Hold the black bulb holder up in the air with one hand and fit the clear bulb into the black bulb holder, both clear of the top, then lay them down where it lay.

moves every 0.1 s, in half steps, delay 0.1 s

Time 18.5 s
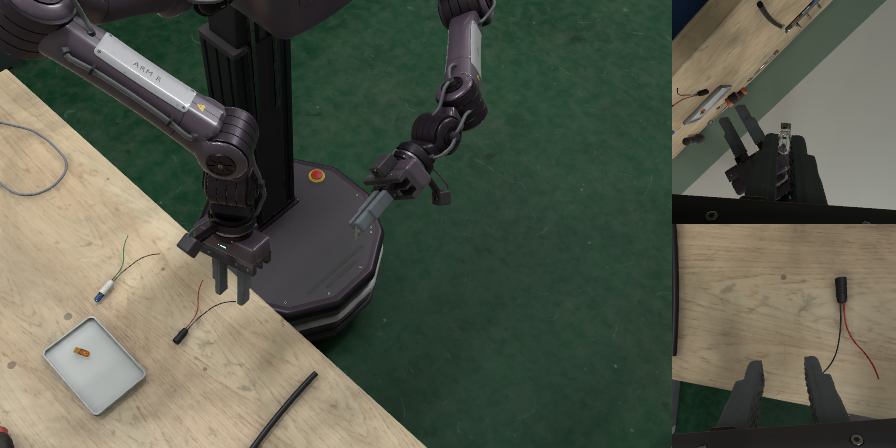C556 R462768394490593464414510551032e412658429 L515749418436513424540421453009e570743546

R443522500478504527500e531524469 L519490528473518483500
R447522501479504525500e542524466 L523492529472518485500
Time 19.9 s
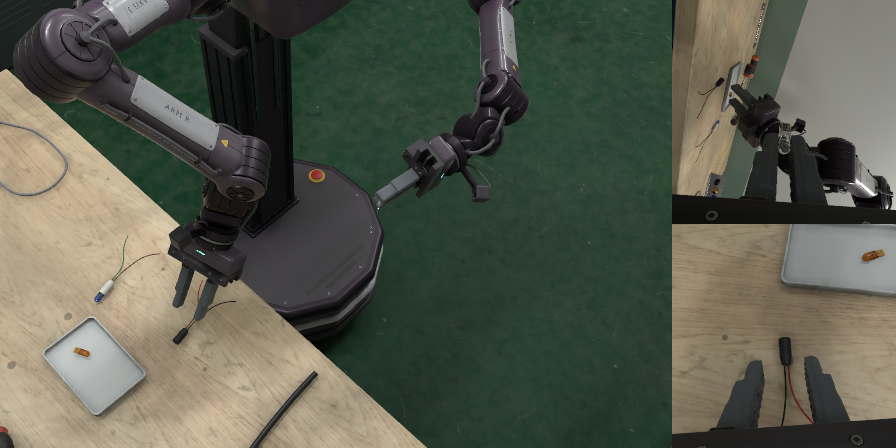C556 R446777391467579448415500553027e419666422 L523746429420503440510402482009e581734548

R481530476 L521498528476516485500
R486526483 L520496529475518484500
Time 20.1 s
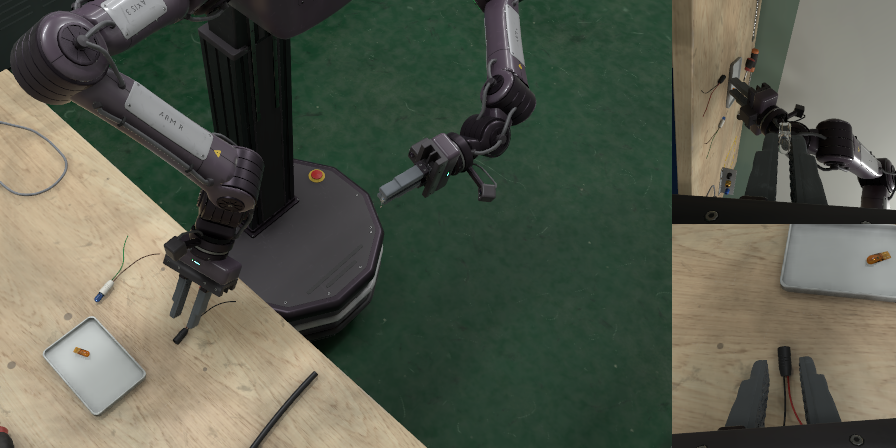C556 R444779389467579448415499553024e419667422 L524746431418503443505401488009e583733548

R491522491 L519496528475516484500
R495518497 L518496526475516487500
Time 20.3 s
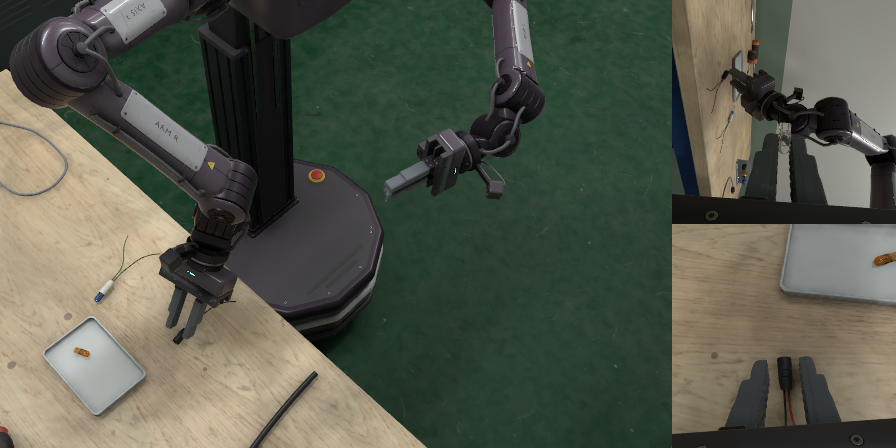C556 R443783386467579448415499553024e418668422 L527746433414503448498400498009e585730547

R499512502 L514496521482512490500
R499506502 L510498515488508493500
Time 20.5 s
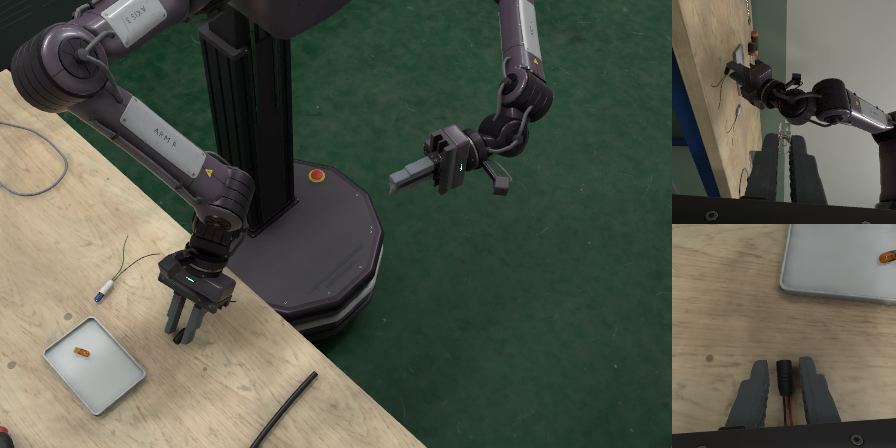C556 R442786386467579448415499553024e418671421 L529745436411503454492401509009e588726547

L504498509
L502498505498502499500
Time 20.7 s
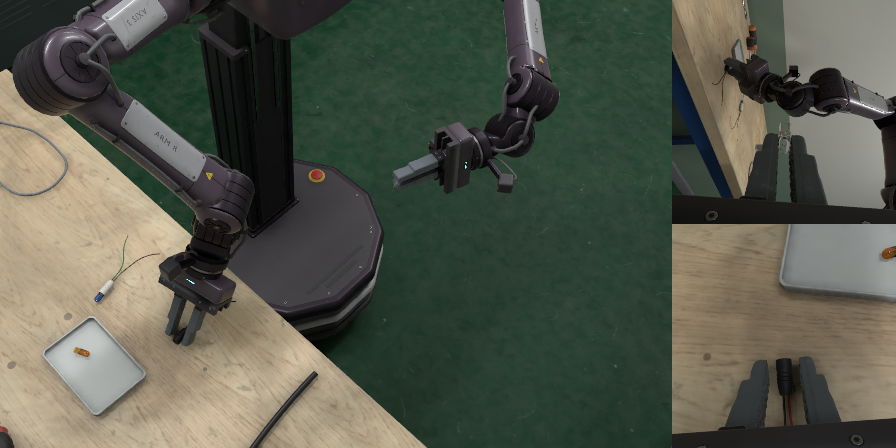C556 R442786385467579448415500553024e418671421 L530745437410503456490401513009e589725546

R500498504
hold
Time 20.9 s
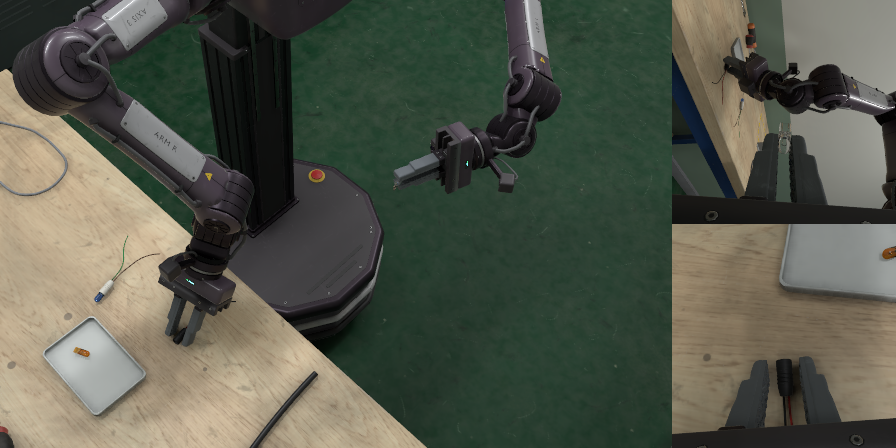C556 R442786385467579448415500553024e418671421 L530745438410503456490401513009e589724546

hold
hold
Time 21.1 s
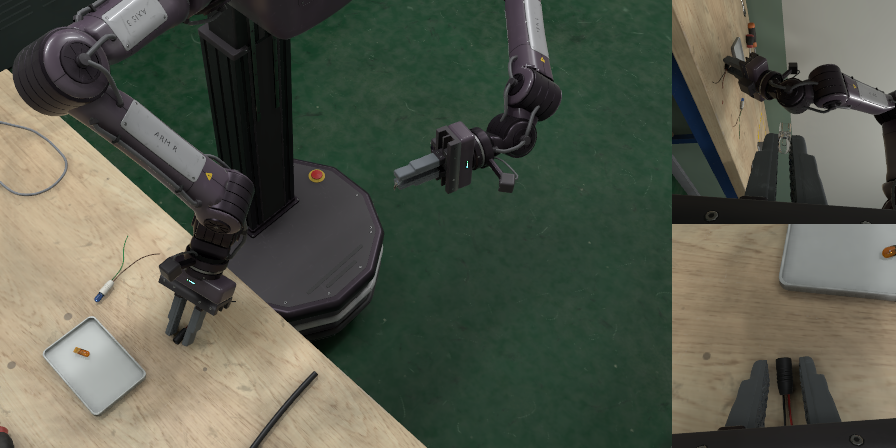C556 R442786386467579448415500553024e418671421 L530745438410503456490401513009e589724546

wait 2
R497496501
hold
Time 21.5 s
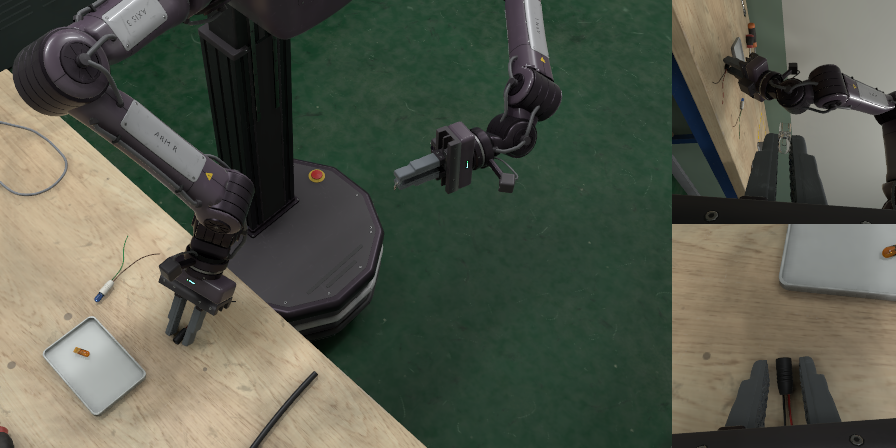C556 R442786386467579448415500553024e418671421 L530745438410503456490401513009e589724546

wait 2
R498496504500500500476
hold
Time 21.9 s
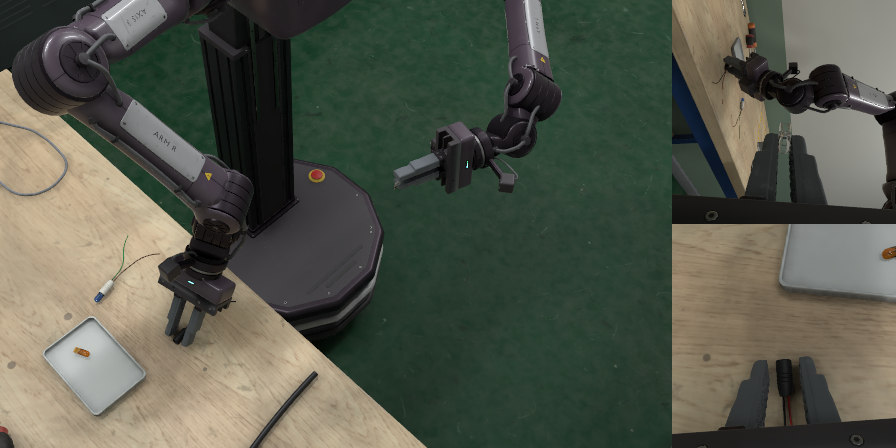C556 R442786385467579448415500553024e418671421 L530745438410503456490401513009e589724546

hold
hold
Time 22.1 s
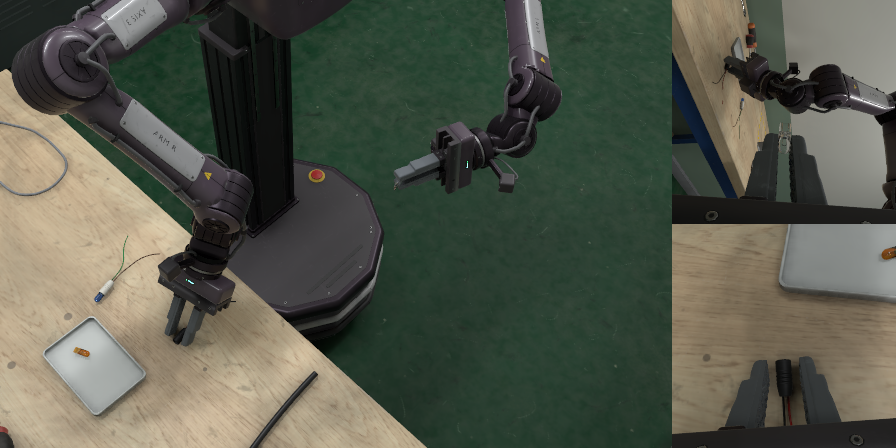C556 R442786385467579448415500553016e418671421 L530745438410503456490401513009e589724546

hold
hold
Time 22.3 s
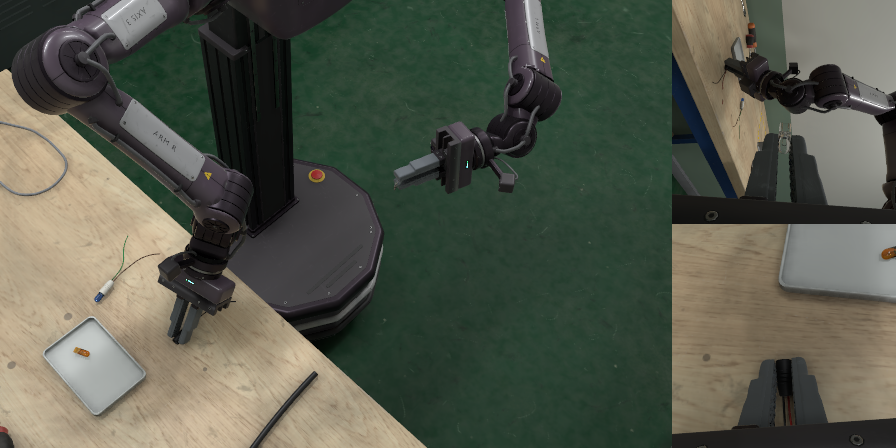C556 R442786386467579448415500553012e418671421 L530745438410503456490401513009e589724546

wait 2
R499486502 L501496503495502497500
R501474503 L504492500490506492500
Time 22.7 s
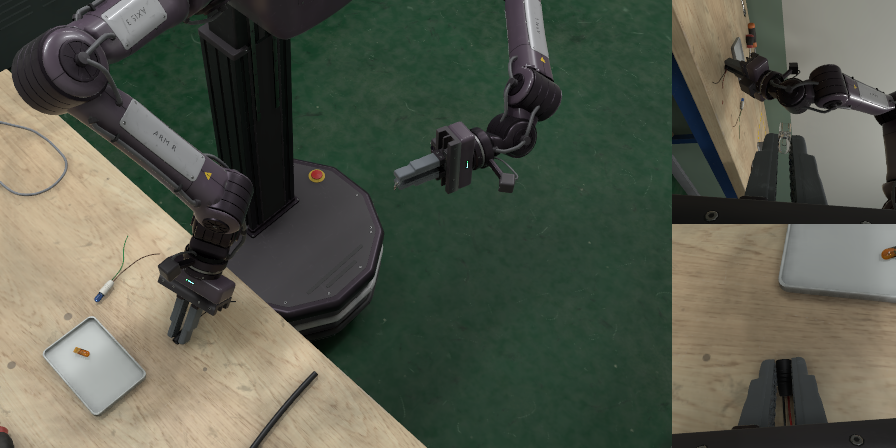C556 R442785386467579448415500553012e418670422 L530745438410504457489402515009e589724546

R506458506498496499500 L510492499483508489500
R511450508499490502500 L513498498476512485500
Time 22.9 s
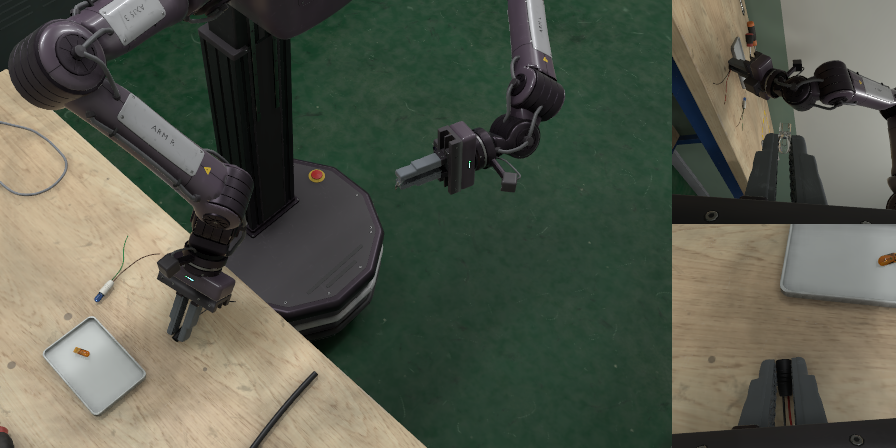C556 R442783386468579448415500553012e417669422 L531744437409505459487403518009e590723545

R525456513498482504500 L514500496473514483500
R540468519498476504500 L517502494473516483500
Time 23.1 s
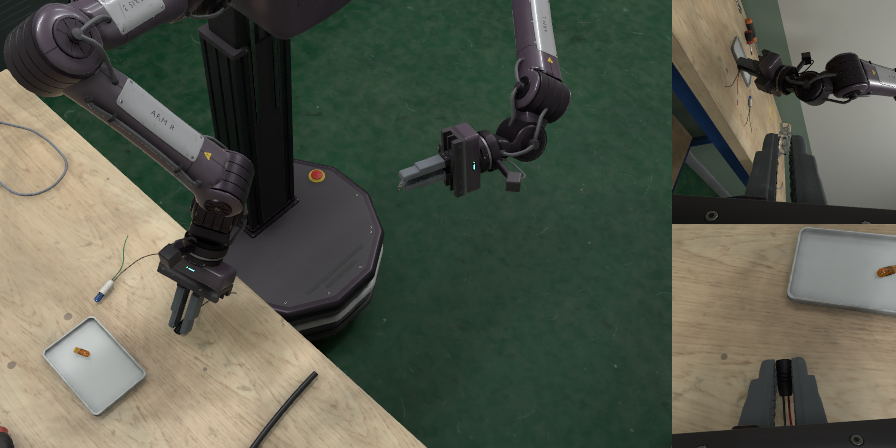C556 R444777386470578446412500548012e417664423 L532745437407507463482406528009e591719542

R549476523498470504500 L517504494471516482500
R554480523500464504500e518484496 L516504493471514482500
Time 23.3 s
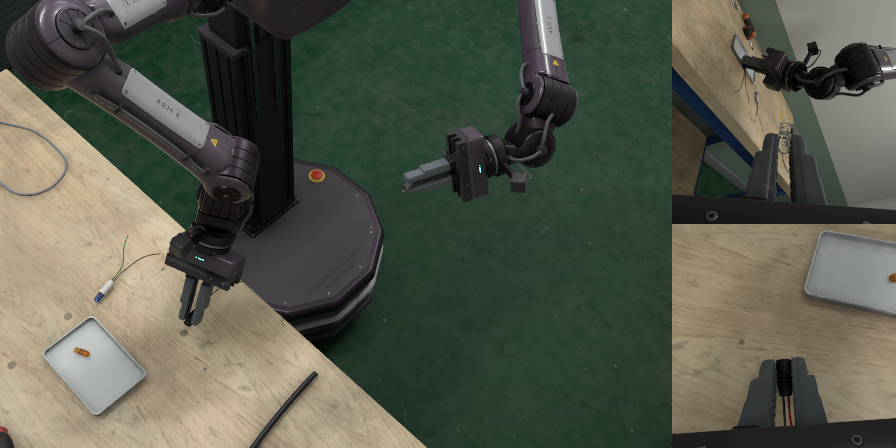C556 R449774389475578443408499539012e419661424 L534745435406509468478411539009e591714537

R555482524500464504500e521484495 L515504494471514482500
R556484526498464504500 L516504495471516482500
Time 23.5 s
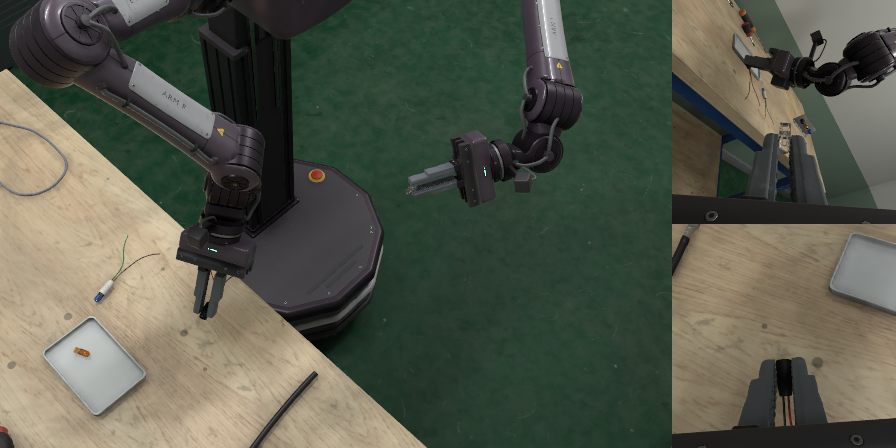C556 R455772391481577439403497526012e420660423 L536746434405512472474417550009e591710533

R556484526498464504500 L516506495471516482500
R557484525498464504500 L516508495471514482500
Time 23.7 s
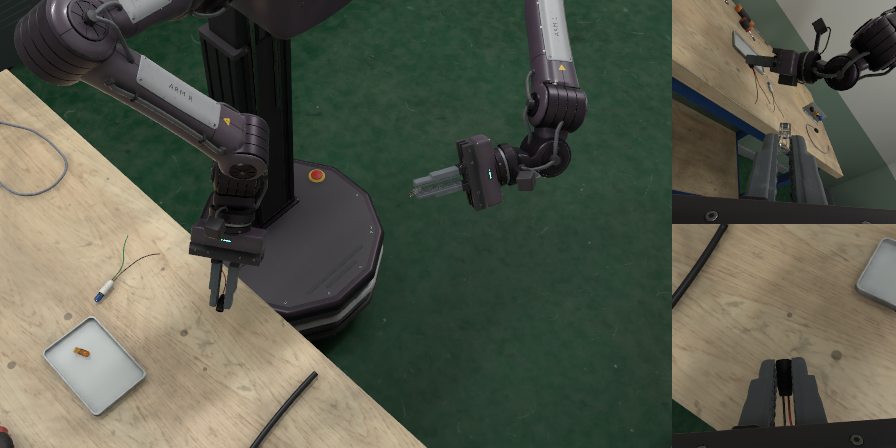C556 R462771394489577437401495512012e422658423 L538747433404516476472426561009e590705529

R557484525498464504500 L516510495473514483500
R556482526500464504500 L516508495473514483500
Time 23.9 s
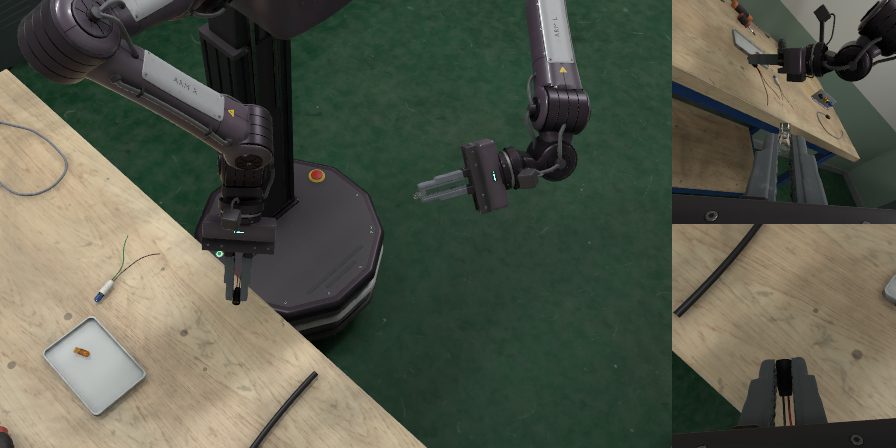C556 R468769396496576435400494498012e424657423 L540748432404520479471435570009e589701525

R556482526500464504500e520476502 L515508494471514482500
R559482526498464504500e520476502 L516508495471516482500
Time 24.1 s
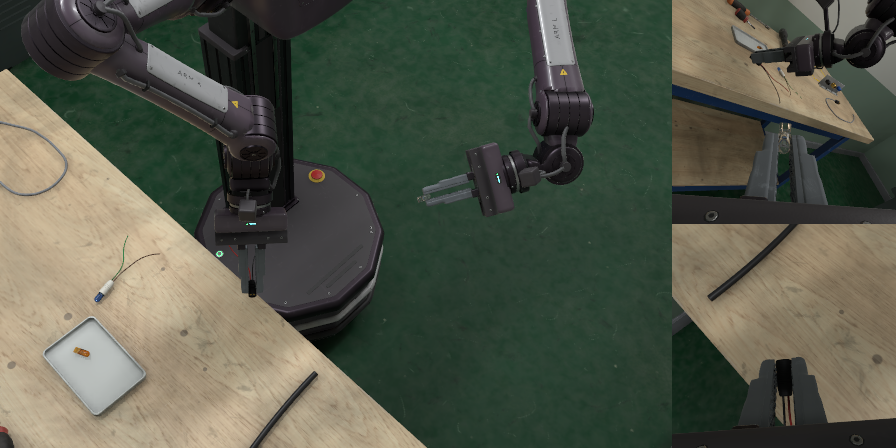C556 R476767399506576435402491481012e427654423 L542749431405526483471447580009e587697521

R559484526498464504500e517478502 L516504495471516482500
R556484526498464504500e516478504 L516504495471514482500
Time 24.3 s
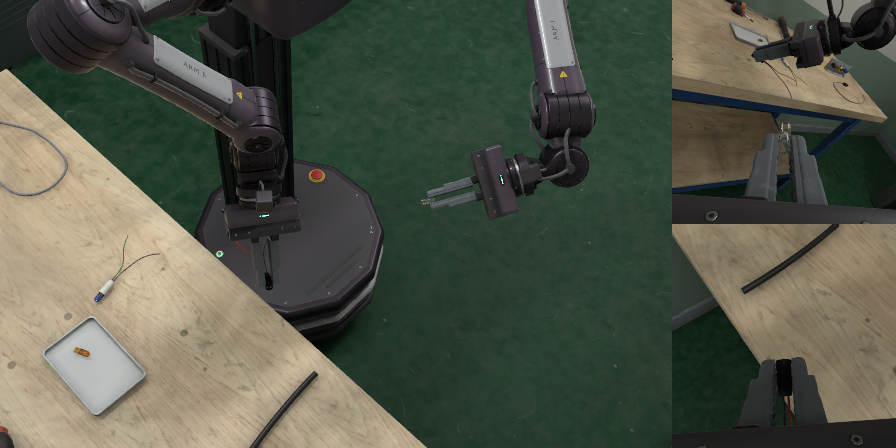C556 R481766401512576436405490471012e428653423 L544750431406529485473456585009e586696520

R556482526500464504500 L515504494471514482500
R556482526500464504500 L516504495471514482500
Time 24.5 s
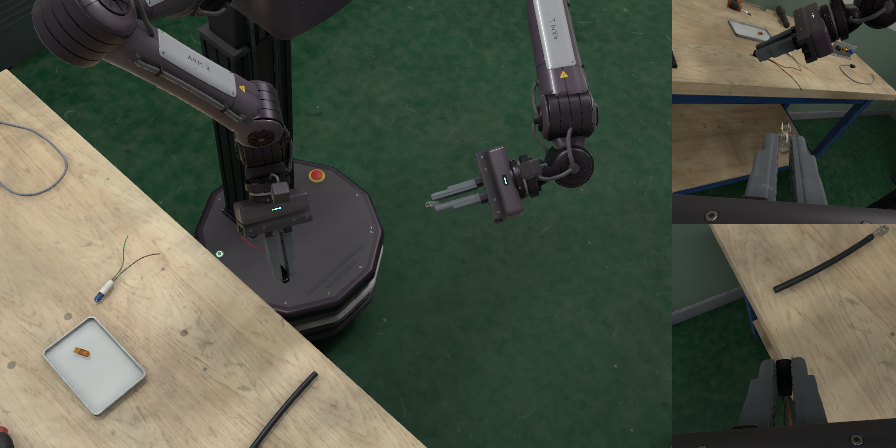C556 R487764404519576437410488458012e430650423 L546751430407534487475468591009e585693518

R556484526499464502500 L516504495471516482500
R558484527499464502500 L516504495473514483500
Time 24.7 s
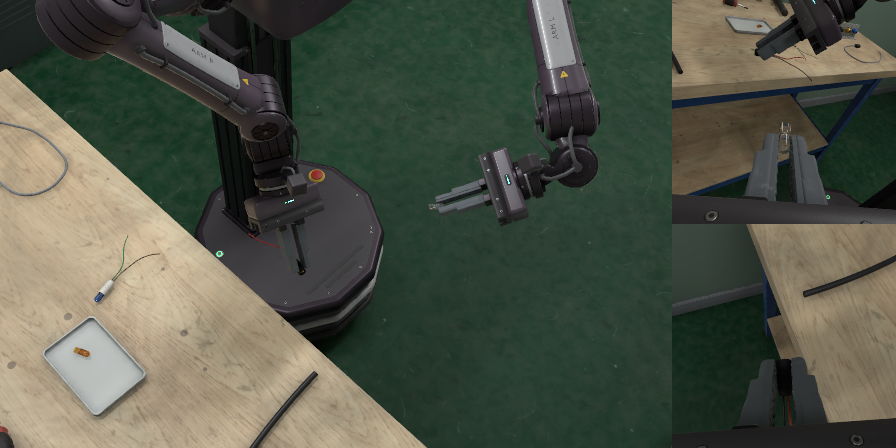C556 R495762407528576441419487444012e431647424 L548751428409541488480483596009e583691515

R557482525498464504500e520482504 L515502494473514483500
R556484526500464504500 L516504495471514482500
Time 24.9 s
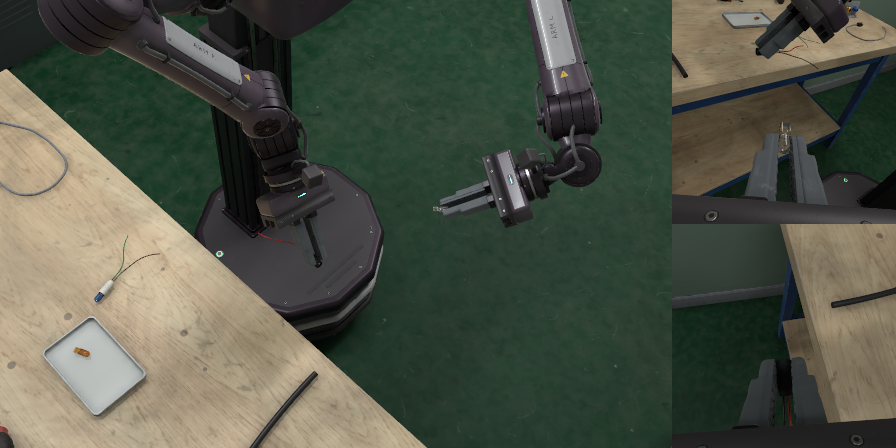C556 R500761409533576444425486435012e432647425 L549752428411544489483491598009e582690515

R558484527500464504500 L519504494471514482500
R558482527498464504500e502502496 L514504496473514483500
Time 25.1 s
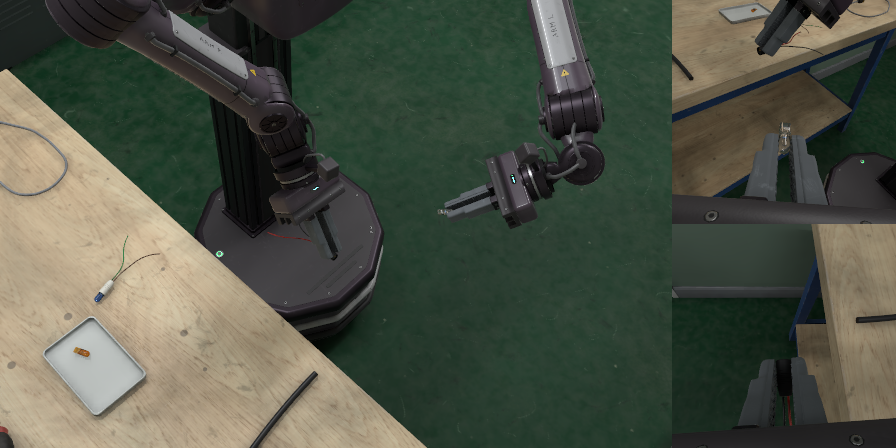C556 R506759412539577449435484426012e435645425 L551752426414549488489503599009e582688514

R556482526498462504500e489514494 L505502496476512485500
R555484525500464504500e501508494 L492500498482510488500
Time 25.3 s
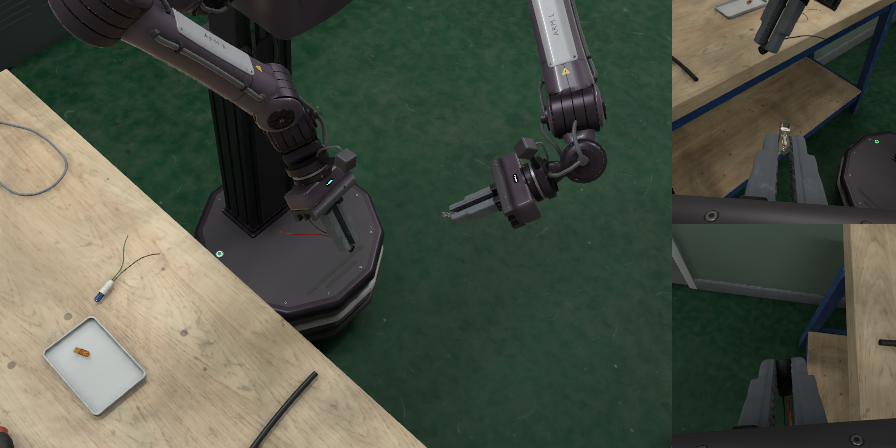C556 R512758414545577454446482417012e435644425 L553753426416553488494514599009e581686514

R555484525500464504500e517496498 L477498501489506494500
R556484526498464504500e524492497 L470498504495502497500
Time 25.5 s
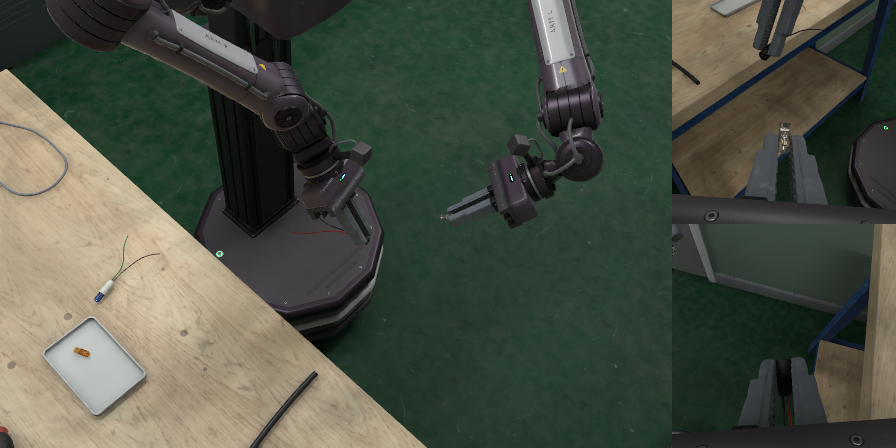C556 R520756417550578463462481409012e436645425 L550753425418556487499520598009e581684514

R558482527498464504500e514508492 L475498504
R556482526500464504500e510512490 L482496504500500500500
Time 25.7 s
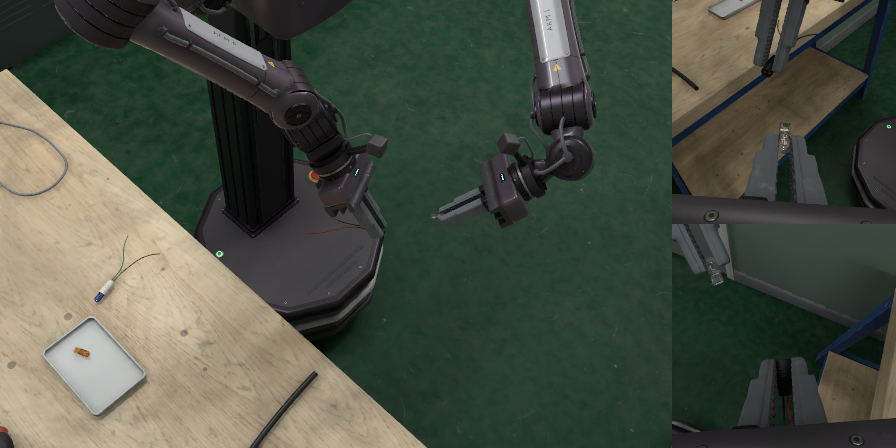C556 R525755420553578467472480406012e437644425 L548753425418556487499521598009e582683514

R552484526500466504500e522502494 L489498503
R547486523499468502500e523500495
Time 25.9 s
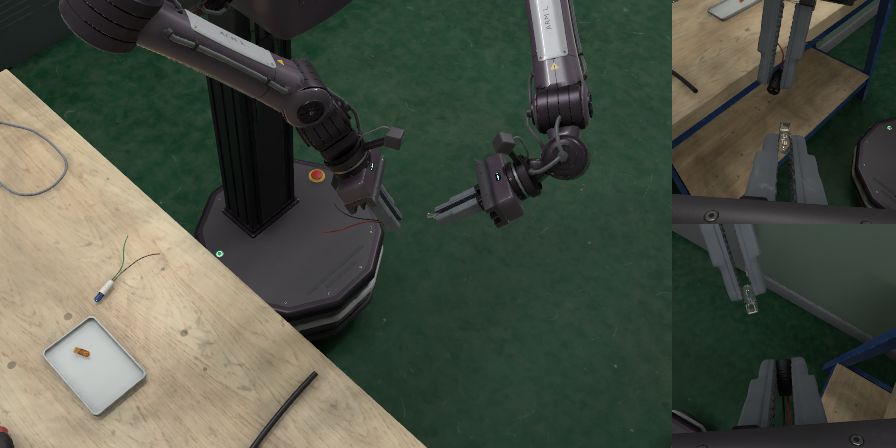C556 R531753422555579475485479403012e438645424 L546753425418556487499521598009e582683514

R536490518499476502500e514510492
R525490513499484502500e508512490
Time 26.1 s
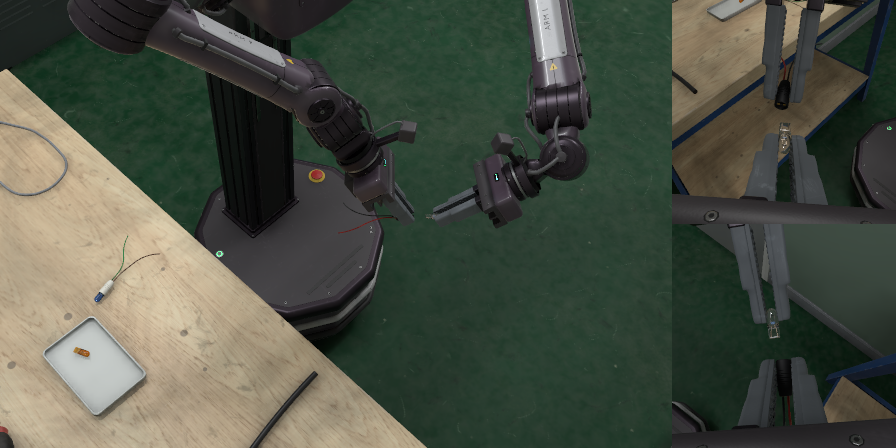C556 R537751425557580482498479402012e441646423 L546753425418556487499521598009e582683514

R511494508
hold
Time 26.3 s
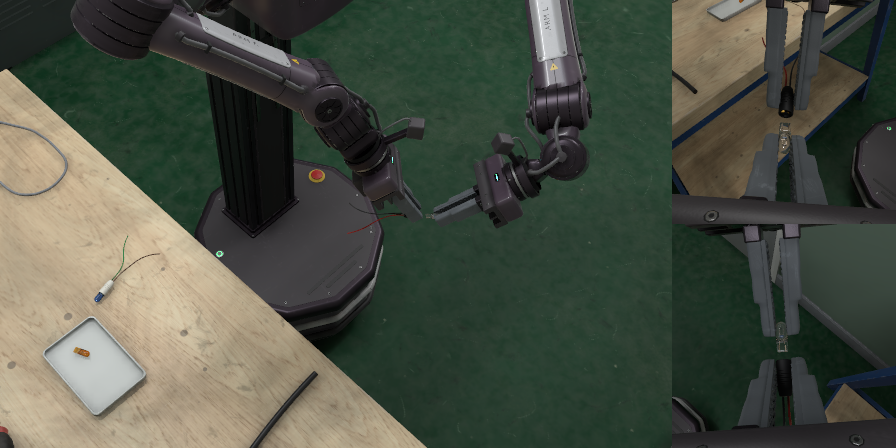C556 R538751425558580484502479402012e441646422 L546753425418556487499521598009e582683514

hold
R498498504500500500500 L495496504
L491496504500502500500
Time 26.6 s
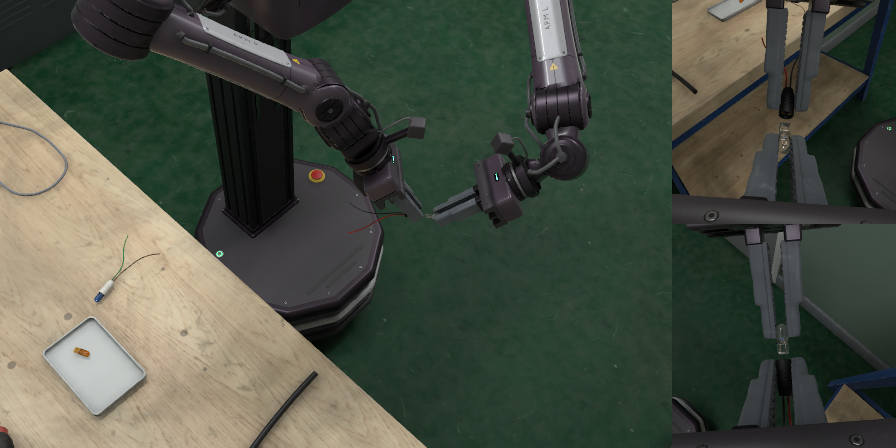C556 R538751425558580484501479402012e441647422 L546753425418556487499521598009e582683514

L491496504
L491496504
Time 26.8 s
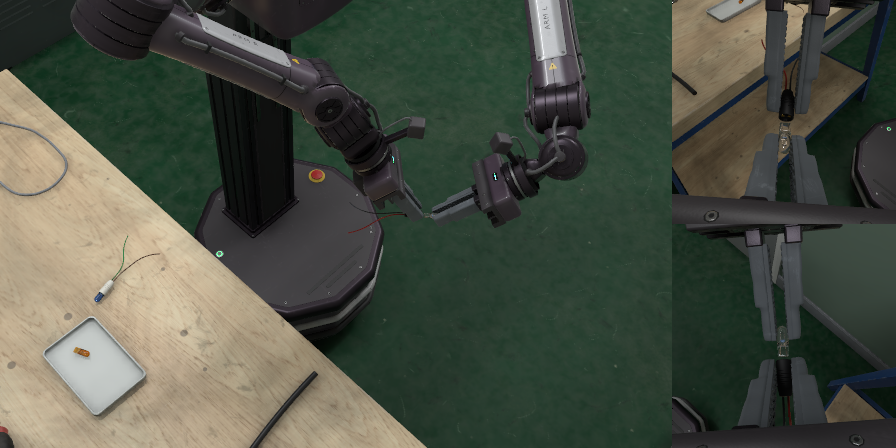C556 R538751425558580484502479402012e441647422 L545753425418556488500521598009e581682513

L491496504
L493496505
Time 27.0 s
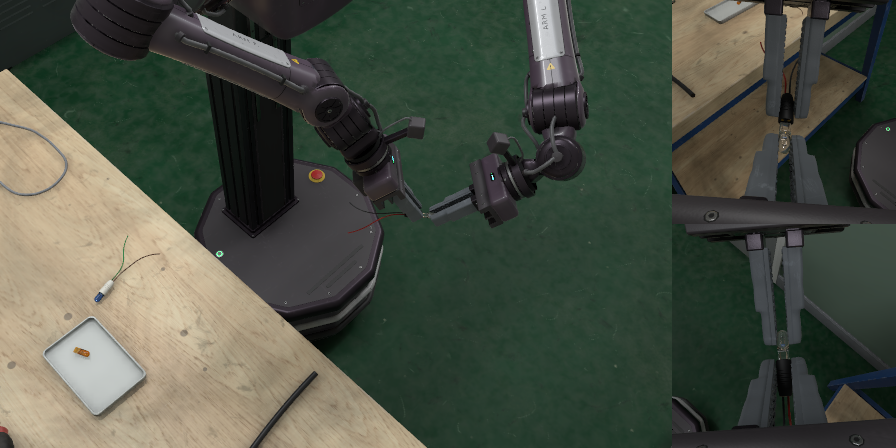C556 R538751425558580484502479402012e441647422 L544752425418556488500521598009e581682514

R501498503 L493498505
L491498504
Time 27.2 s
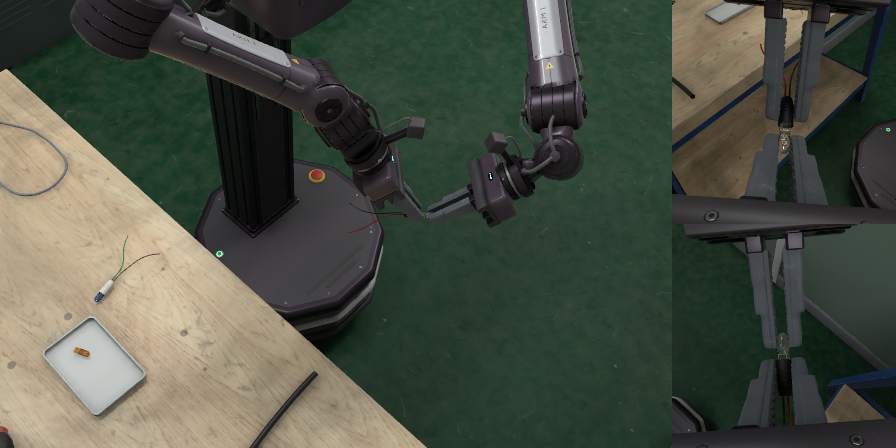C556 R538751425558580484502479402012e441646422 L544752425418556488500521598009e581682514

hold
hold
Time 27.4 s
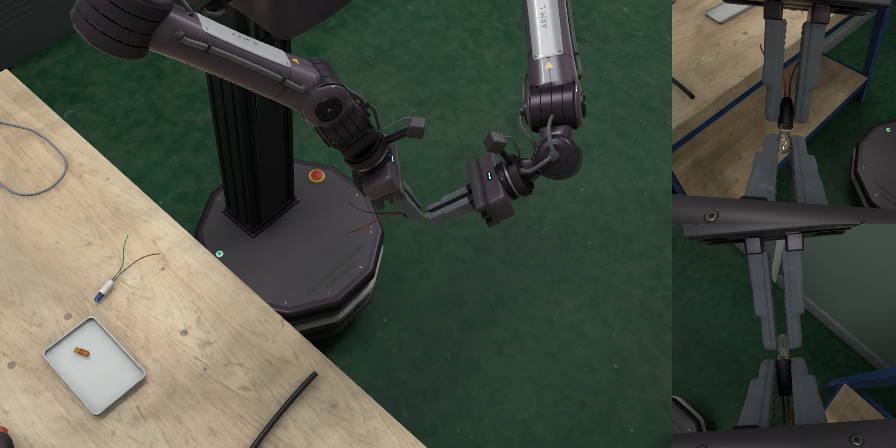C556 R538751425557580484502479402012e441646422 L543752425418557488500521598009e582682514

hold
L489498503
L484496505
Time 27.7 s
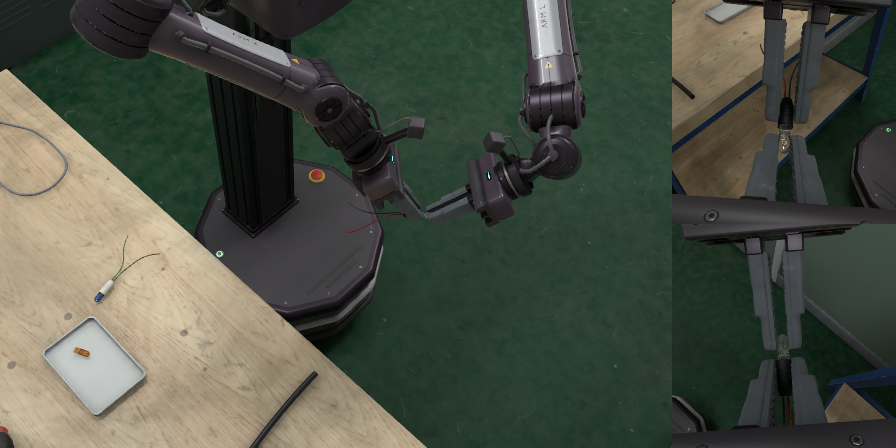C556 R538751425557580484502479402012e441646422 L543752425419557488500521598009e581682514

L477496504
L473496503
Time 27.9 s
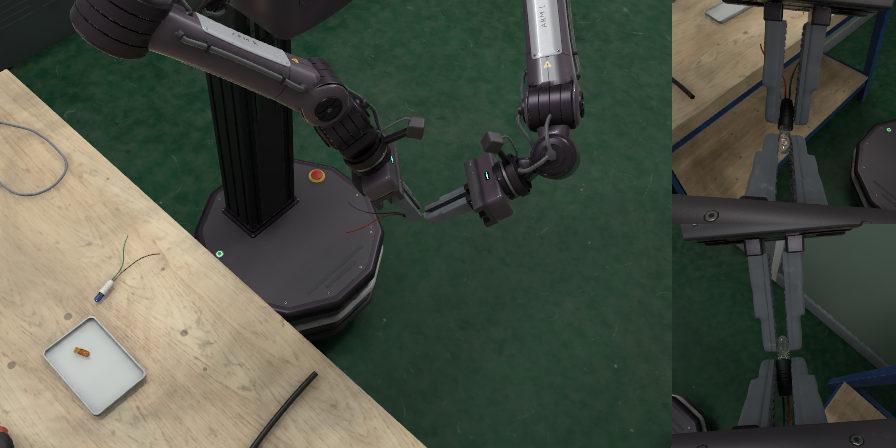C556 R538751425557581484502479402012e441646423 L542752425419557487499521598009e582681514

L472496505
L477496505
